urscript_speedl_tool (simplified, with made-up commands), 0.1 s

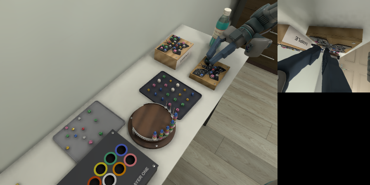R 291 510 575, -76 51 -40, 46 0 -89, 10. Base. Camera 565, 0 78 63, 100 0 0

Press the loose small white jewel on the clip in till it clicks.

speedl(in_tool([0.000, 0.000, 0.000, 0.00, 0.00, 0.00]), a=5)
rq_move(226)
set_base([0.000, 0.000, 0.00])
